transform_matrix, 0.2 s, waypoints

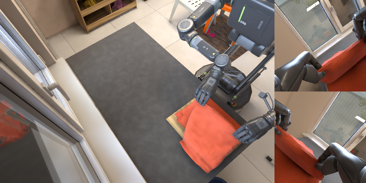R 598 144 141, 43 18 -89, 87 18 46, 3, tips 18 32 125, 17 51 126, 4 49 125, -13 47 121, -28 49 109. L 604 344 138, 43 -17 -89, -88 16 -46, 3, tips 17 -33 125, 17 -53 126, 4 -51 125, -12 -47 122, -28 -49 109. Base. Camera 1071 312 1009, -26 -44 -86, -78 61 -8
right matrix: -0.236 0.872 0.429 0.598 0.968 0.175 0.177 0.144 0.079 0.457 -0.886 0.141; gripper: 0.003; thumb: 0.018 0.032 0.125; index: 0.017 0.051 0.126; middle: 0.004 0.049 0.125; ring: -0.013 0.047 0.121; little: -0.028 0.049 0.109
left matrix: -0.218 -0.875 0.431 0.604 -0.973 0.159 -0.169 0.344 0.079 -0.456 -0.886 0.138; gripper: 0.003; thumb: 0.017 -0.033 0.125; index: 0.017 -0.053 0.126; middle: 0.004 -0.051 0.125; ring: -0.012 -0.047 0.122; little: -0.028 -0.049 0.109
base: 0.000 0.000 0.000

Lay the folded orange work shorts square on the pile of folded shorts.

right matrix: -0.238 0.867 0.437 0.575 0.968 0.175 0.180 0.145 0.079 0.466 -0.881 0.117; gripper: 0.000; thumb: 0.018 0.060 0.114; index: 0.019 0.035 0.119; middle: 0.004 0.044 0.122
left matrix: -0.221 -0.856 0.467 0.581 -0.972 0.156 -0.173 0.345 0.075 -0.492 -0.867 0.114; gripper: 0.000; thumb: 0.018 -0.059 0.115; index: 0.019 -0.035 0.120; middle: 0.005 -0.045 0.122; ring: -0.012 -0.045 0.121; little: -0.027 -0.049 0.109
base: 0.000 0.001 0.000
